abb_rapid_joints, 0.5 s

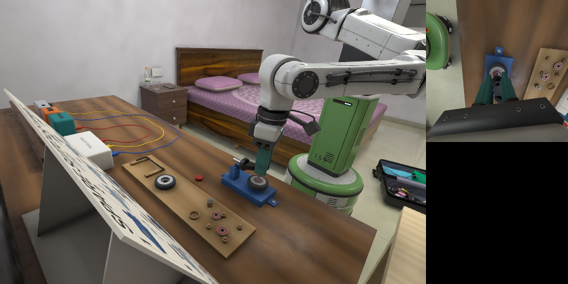R joints -79 74 100 104 -72 -85 35, 711 168 86, 0 0 -100, 89 46 0, 21. Torso joints 416. Camera 1093 461 370, -54 -72 -44, -82 57 7
MoveAbsJ [-79.1,74.3,99.6,104.0,-72.4,-85.0,35.4], vmax, fine, tool0;
g_MoveTo 20.5;
Set_torso [416.4];

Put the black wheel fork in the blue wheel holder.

MoveAbsJ [-79.1,72.4,101.2,102.3,-70.3,-83.4,36.2], vmax, fine, tool0;
g_MoveTo 0.0;
